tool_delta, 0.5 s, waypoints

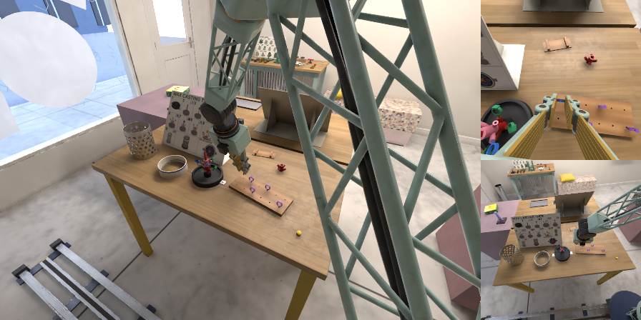R 10 567 716, 23 93 29, 78 1 -62, 21. Base. Camera 651, 0 59 80, 100 0 0

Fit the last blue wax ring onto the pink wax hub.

R519463457499465529479 B500500500
